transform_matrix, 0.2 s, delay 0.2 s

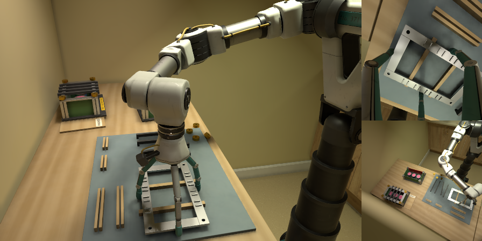R 550 43 23, 0 0 -100, -9 -100 0, 168, tips 0 -91 200, 79 44 200, -79 44 200. Base. Camera 683 558 521, -26 -86 -44, -96 28 1
matrix: 0.996 -0.085 0.000 0.550 -0.085 -0.996 0.002 0.043 -0.001 -0.002 -1.000 0.023; gripper: 0.168; thumb: 0.000 -0.091 0.200; index: 0.079 0.044 0.200; middle: -0.079 0.044 0.200
base: 0.000 0.000 0.000

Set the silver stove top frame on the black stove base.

matrix: 0.996 -0.086 -0.001 0.550 -0.086 -0.996 -0.001 0.043 -0.001 0.001 -1.000 0.037; gripper: 0.153; thumb: 0.000 -0.080 0.203; index: 0.057 0.036 0.205; middle: -0.057 0.036 0.205
